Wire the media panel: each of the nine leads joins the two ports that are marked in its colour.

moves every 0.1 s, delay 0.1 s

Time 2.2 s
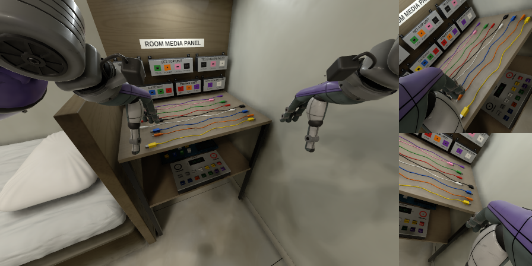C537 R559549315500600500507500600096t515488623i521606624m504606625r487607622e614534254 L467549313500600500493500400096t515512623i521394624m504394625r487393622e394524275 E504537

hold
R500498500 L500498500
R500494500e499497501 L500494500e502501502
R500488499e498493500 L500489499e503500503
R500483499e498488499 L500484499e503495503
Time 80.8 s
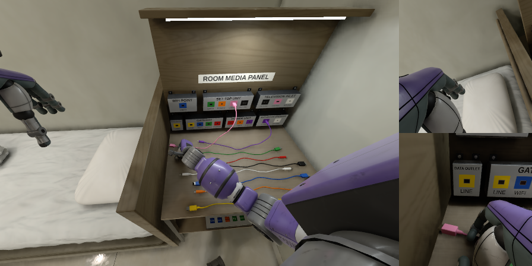C546 R470644353449584517518492598015t517526606i517568608m506544574r490540566e547606270 L419548302500600500545500411096t515512623i521394624m504394625r487393622e385538233 E473546

R500500500r500500501
R499496501
R497493505
R494492514499502500500
R493494521497503500500
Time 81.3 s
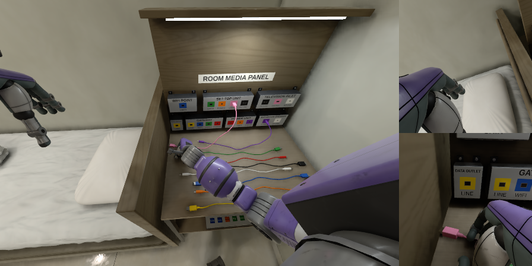C546 R469642355449584517519492598015t517526606i517568608m506544574r490540566e545606272 L419548302500600500545500411096t515512623i521394624m504394625r487393622e385538233 E473546

R495496517497502500500
hold
hold
hold
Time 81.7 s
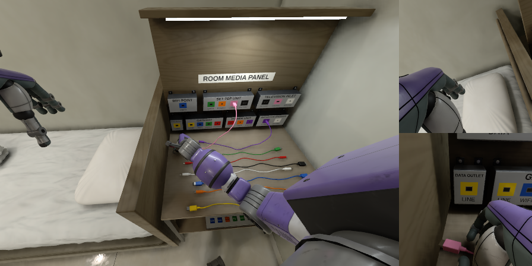C546 R468641359449585515521495598015t517526606i517568608m506544574r490540566e543604276 L419548302500600500545500411096t515512623i521394624m504394625r487393622e385538233 E473546

R495502505e501495510
R490504510500499500500e499492518
R490507510e495493514
R493511504e494497505
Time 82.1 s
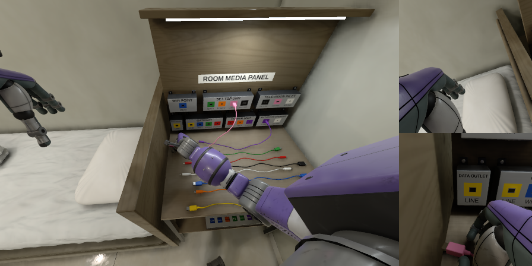C546 R465642362449585515520495598015t517526606i517568608m506544574r490540566e542603279 L419548302500600500545500411096t515512623i521394624m504394625r487393622e385538233 E473546

R495510500e497499502
R498508500e501499503
Re502499502
R501504500500500500500
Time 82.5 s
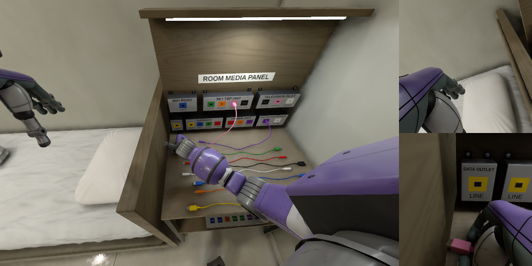C546 R463645362449585515520495598015t518526606i517568608m506544574r490540566e541601282 L419548302500600500545500411096t515512623i521394624m504394625r487393622e385538233 E473546

hold
hold
Rt498499502
hold
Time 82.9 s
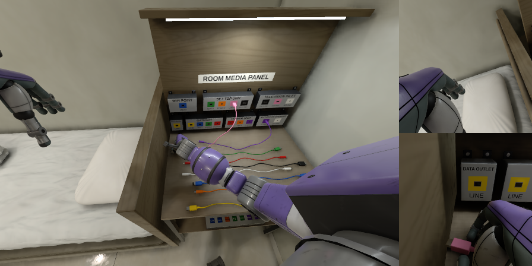C546 R464646362448584515519495598015t518526605i517568608m506544574r490540566e541601282 L419548302500600500545500411096t515512623i521394624m504394625r487393622e385538233 E473546

Rt498502502i500497500
Rt499504501i500495500
hold
Rt499504500i500495500
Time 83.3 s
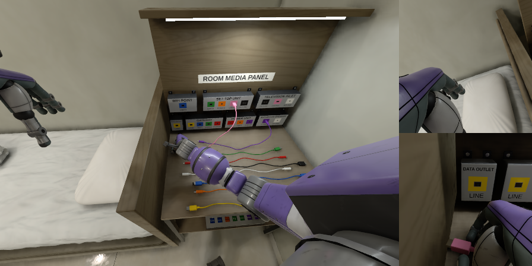C546 R463645362448584515519495598012t518528606i517565608m506544574r490540566e541601282 L419548302500600500545500411096t515512623i521394624m504394625r487393622e385538233 E473546

Ri501495500
Ri501495500
Rt499502501i501495500
Rt499503501i500497500
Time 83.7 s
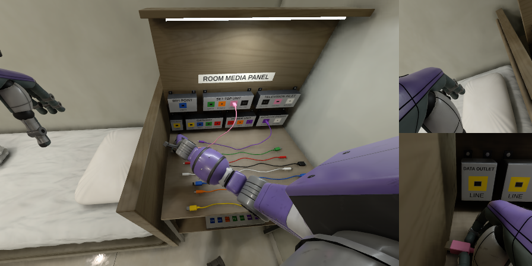C546 R463646362448584515519495598006t519531606i518560608m506544574r490540566e541602282 L419548302500600500545500411096t515512623i521394624m504394625r487393622e385538233 E473546

Rt499502499i500496498r500500499
Rt500509496i502490494m500500498r500500497
Rt500515493i503485491m500500497
Rt500516493i503484491m500500497r500500497
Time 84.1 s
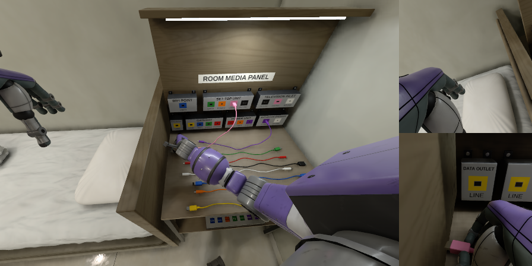C546 R464646362448584515520495598005t519532606i519559608m506544573r490540565e541601282 L419548302500600500545500411096t515512623i521394624m504394625r487393622e385538233 E473546

Rm500500497r500500497
Rm500500497r500500497
Rm500500497r500500497
Rm500500497r500500497
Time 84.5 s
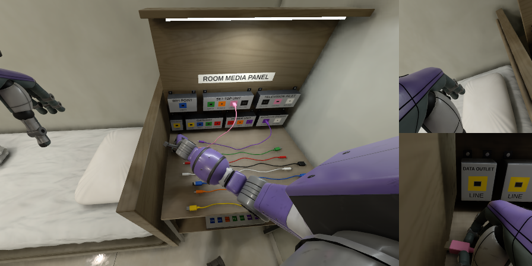C546 R464646362448584515520495598004t520532606i519559609m506544569r490540561e541602282 L419548302500600500545500411096t515512623i521394624m504394625r487393622e385538233 E473546

hold
R501501501t500518489i503481487m500500497r500501498
R504494501t502527482i505474479m500500497
R510484501t502528481i506473478r500501498
R522475502501502500500m500501498r500501498
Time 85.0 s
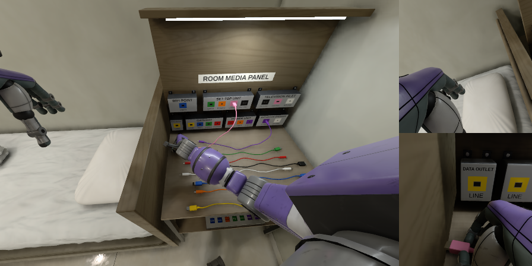C546 R465644362449585515520495598004t519533607i519559609m506544564r490541558e543601282 L419548302500600500545500411096t515512623i521394624m504394625r487393622e385538233 E473546

R534471503502505501500t501523485i505476483m500501498
R543471503502507501500t500519488i504479486m500501497r500501498
R547472503502509501500i504480487m500501498r500501499e535498493
R550473503503510501500t501521486i505478484r500502499e535497492
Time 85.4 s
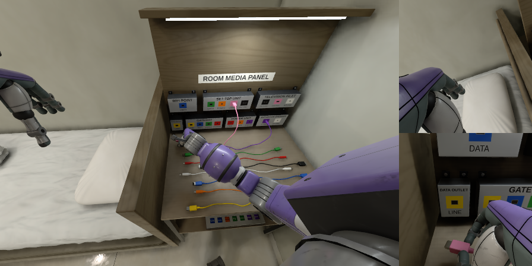C546 R476634363449584519525493596004t520533607i518559609m506545562r490542556e552602280 L419548302500600500545500411096t515512623i521394624m504394625r487393622e385538233 E473546

R549474502503510502500t501524484i505476481m500500501e533497490
R549474502503511502500t502526481i506474478e529497489
R548473502502512502500t502529479i507472476r500500501e525496489
R546471500502514502500e521497490
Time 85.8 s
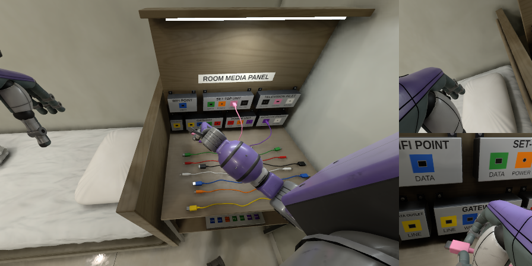C546 R497623365451581530539490591004t519533607i518559609m506545562r490544555e566601276 L419548302500600500545500411096t515512623i521394624m504394625r487393622e385538233 E473546

R545468499502515502500e517497491
R542464498502517502500e512498494
R539460497502518502500e506498498
R537460496501518502500e501499503
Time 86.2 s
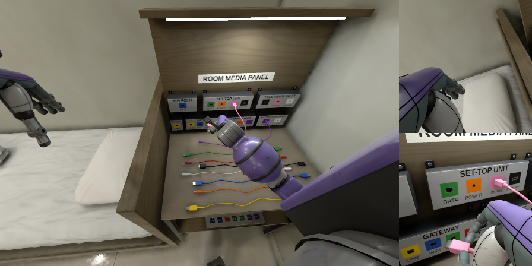C546 R517607365456578544560489579004t520533607i518559609m506545562r490544556e573599273 L419548302500600500545500411096t515512623i521394624m504394625r487393622e385538233 E473546

R537461497500519503500e498498508
R541465500499520502500e498496511
R544473503498520502500e500495511
R548483506497519501500e503494510
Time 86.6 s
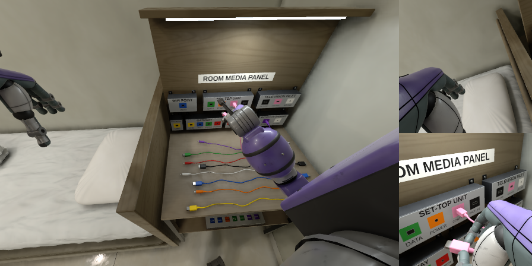C546 R532593364465577554577491563004t520533607i518559609m506545562r490544556e574598275 L419548302500600500545500411096t515512623i521394624m504394625r487393622e385538233 E473546

R552491509497519501500e505494508
R553498511497518501500e506494506
R553502513496518500500t502527480i507472477e506494507
R553505514496517500500e507493507
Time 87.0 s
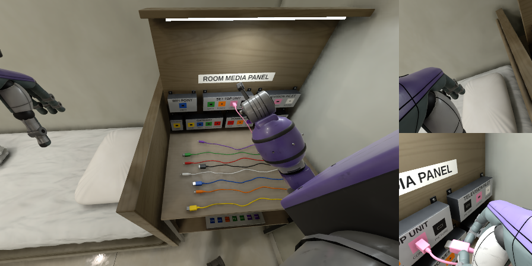C546 R556589368480579558592496538004t520533607i518559609m506545562r490544556e576595278 L419548302500600500545500411096t515512623i521394624m504394625r487393622e385538233 E473546

R553507515496516499500t502528479i507471476e507492508
R553508515496515499500e507491508
R551510516497514499500e507491509
R550510518497513499500e507490511
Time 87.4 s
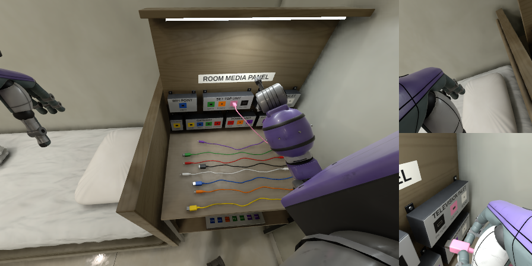C546 R575592373491582556598497519004t520533607i518559609m506545562r490544556e578593281 L419548302500600500545500411096t515512623i521394624m504394625r487393622e385538233 E473546

R547511519497511499500e505489512
R539509519498509499500e503489514
R532508518499507499500e501489514
R521507516499504499500e500491512
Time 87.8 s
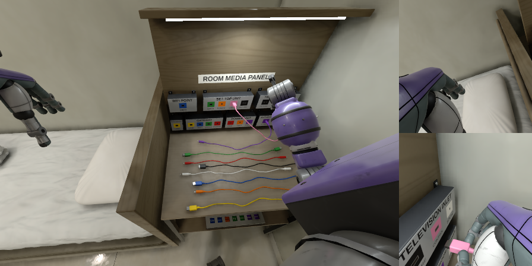C546 R596596381502585553600497502004t520533607i518559609m506545562r490544556e581587287 L419548302500600500545500411096t515512623i521394624m504394625r487393622e385538233 E473546

R512503515500502500500
R504503508
Rt500525482i506474479
Rt499521485i505477483m500501498r499500498
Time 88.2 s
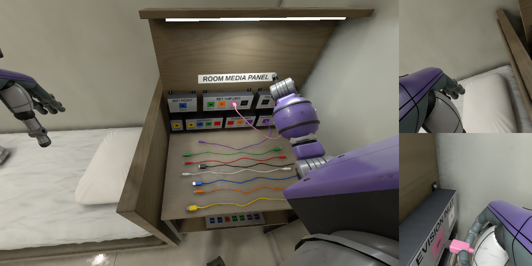C546 R601598386503585553600497500004t520533607i518559609m506545562r490544556e580585290 L419548302500600500545500411096t515512623i521394624m504394625r487393622e385538232 E473546

Rt499517489i504480487r499501498
Rt498514491i503483489m500500499r500500499
Rm500499501
hold
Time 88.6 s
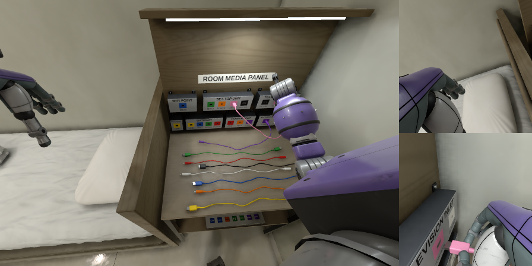C546 R601598386503585553600496500004t519533607i519559610m506546560r489544554e580585290 L419548302500600500545500411096t515512623i521394624m504394625r487393622e385538233 E473546

hold
hold
hold
Rt502514492m500500501r500500501
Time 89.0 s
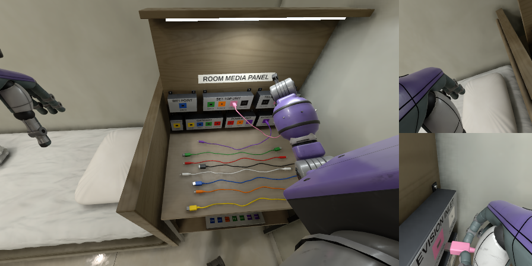C546 R601598386503585553600496500004t517533607i520559610m506545562r490544554e580586290 L419548302500600500545500411096t515512623i521394624m504394625r487393622e385538233 E473546

hold
hold
hold
R499498502499504499500
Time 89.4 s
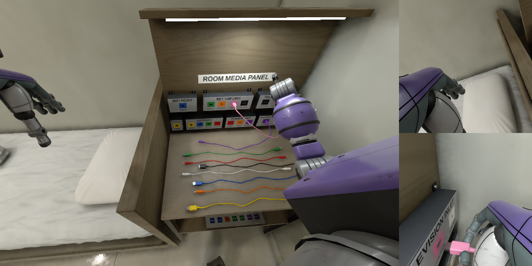C546 R601598386503585553600496500004t517533607i520559610m506545563r490544555e580586290 L419548302500600500545500411096t515512623i521394624m504394625r487393622e385538233 E473546

R498497504499508498500
R498497505
R499499504
R500500502500501500500
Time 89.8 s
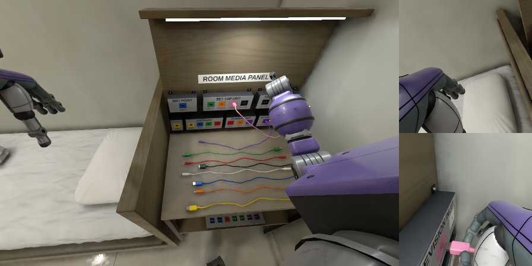C546 R601597387508585552600495493004t517533607i520559610m506545563r490544555e578584293 L419548302500600500545500411096t515512623i521394624m504394625r487393622e385538233 E473546

hold
hold
hold
R499500500499499499500
R499500501498499498500
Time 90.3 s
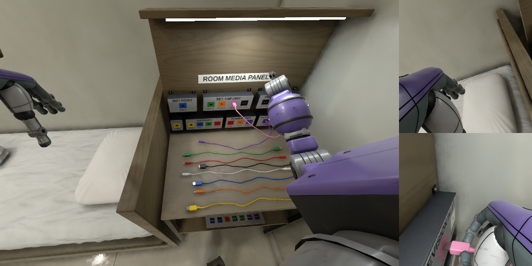C546 R601597388509585552600495492004t517533607i520559610m506545563r490544555e577584294 L419548302500600500545500411096t515512623i521394624m504394625r487393622e385538233 E473546

R500500502
R500500503
R500500504
R499500504
